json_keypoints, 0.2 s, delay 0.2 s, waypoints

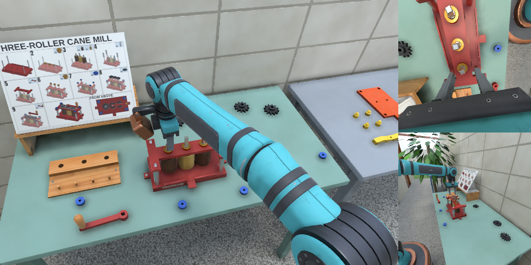R 655 -58 177, 0 0 -100, -93 36 0, 46. Camera 127 289 869, 51 -47 -72, -65 -76 4
{"arm": {"points": [655.8, -57.7, 296.7, 686.1, -69.8, 176.6, 624.8, -45.8, 176.7]}}

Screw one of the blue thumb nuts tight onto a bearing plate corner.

{"arm": {"points": [582.8, -35.3, 286.7, 615.5, -36.1, 166.6, 549.7, -35.1, 166.7]}}
